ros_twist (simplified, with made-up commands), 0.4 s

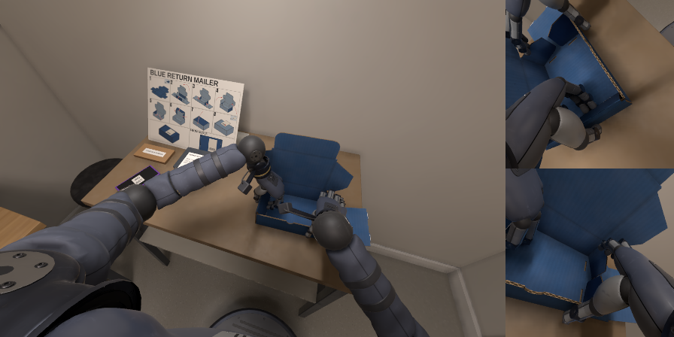R 451 -77 54, 8 -1 -100, 99 -15 8, 96, tips 26 -4 125, 22 129 107, 3 130 107, -13 130 105, -31 124 84. L 478 95 33, -1 29 -96, -4 96 29, 26, tips 16 -28 123, 24 -69 124, 6 -70 125, -10 -40 63, -21 -39 57. Base. Head 17 49. Camera 123 22 613, 63 20 -75, 30 -96 0

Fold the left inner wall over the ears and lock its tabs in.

right_twist: {linear: {x: 0.000, y: 0.000, z: 0.000}, angular: {x: 0.00, y: 0.00, z: 0.00}}
right_gripper: {position: 0.096}
right_thumb: {thumb_x: 0.000, thumb_y: 0.000, thumb_z: 0.000}
right_index: {index_x: 0.000, index_y: 0.000, index_z: 0.000}
right_middle: {middle_x: 0.000, middle_y: 0.000, middle_z: 0.000}
right_ring: {ring_x: 0.000, ring_y: 0.000, ring_z: 0.000}
right_little: {little_x: 0.000, little_y: 0.000, little_z: 0.000}
left_twist: {linear: {x: 0.000, y: 0.005, z: 0.040}, angular: {x: -0.69, y: -0.03, z: 0.00}}
left_gripper: {position: 0.021}
left_thumb: {thumb_x: 0.000, thumb_y: -0.004, thumb_z: 0.000}
left_index: {index_x: 0.001, index_y: 0.007, index_z: 0.000}
left_middle: {middle_x: 0.000, middle_y: 0.007, middle_z: 0.000}
left_ring: {ring_x: 0.000, ring_y: 0.000, ring_z: 0.000}
left_little: {little_x: 0.000, little_y: 0.000, little_z: 0.000}
cmd_vel: {linear: {x: 0.000, y: 0.000}, angular: {z: 0.000}}
head: {pan: 0.00, tilt: 0.00}
